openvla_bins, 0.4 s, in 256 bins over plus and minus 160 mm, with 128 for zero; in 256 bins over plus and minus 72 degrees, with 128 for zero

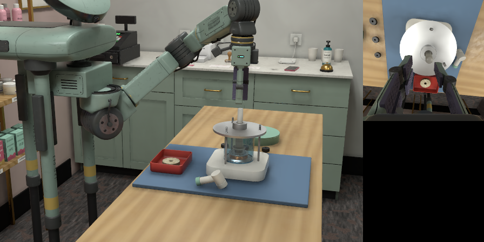R 168 -73 1418, -1 96 29, -16 28 -95, 40. Base. Camera 564, 0 -96 -28

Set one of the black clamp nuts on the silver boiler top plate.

123 132 197 128 69 110 70 128 128 128
